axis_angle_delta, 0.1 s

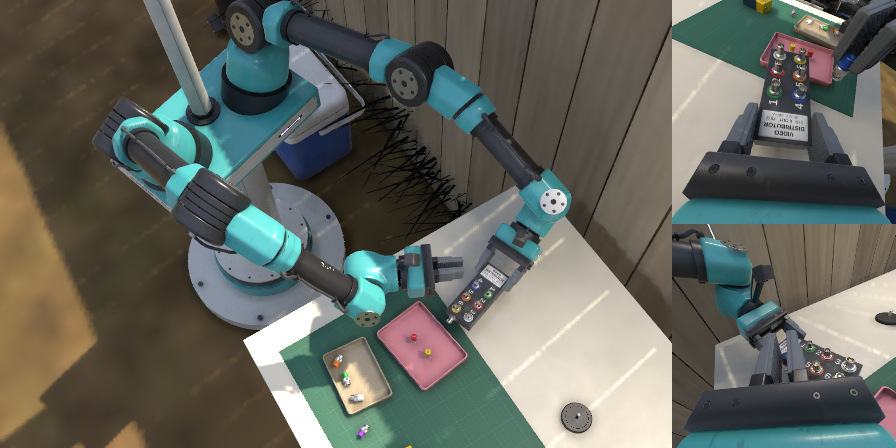R 764 13 134, 71 71 -1, 71 -71 0, 10. L 818 74 66, 0 -91 -42, -100 0 -1, 60. Camera 1122 -541 1585, -37 29 -88, 74 67 -10

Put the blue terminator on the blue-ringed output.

right position: 2.1 0.7 -0.2; rotation: -0.78 -0.33 0.53 0.7; gripper: 0.0
left position: 0.0 0.0 0.0; rotation: -1.00 0.04 -0.04 0.3; gripper: 5.0
